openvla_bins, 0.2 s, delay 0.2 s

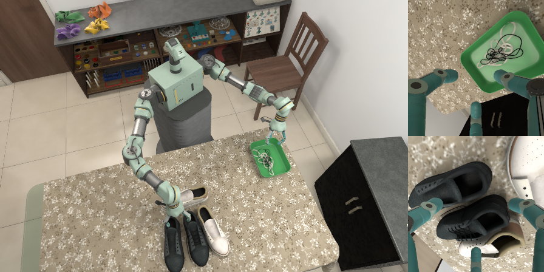R -142 426 1375, 5 66 75, 71 -55 44, 105, tips 0 -61 147, 52 30 147, -53 31 147. L 399 26 1518, -12 79 60, -12 -61 78, 60, tips 0 38 147, 33 -19 147, -33 -19 147. Base. Camera 1564, -1 -52 -85

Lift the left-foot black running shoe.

134 127 128 128 128 128 190 128 128 128 128 128 128 128 128 128 111 110 129 131 144 140 108 128 128 128 128 128 128 128 128 128 128 128 128
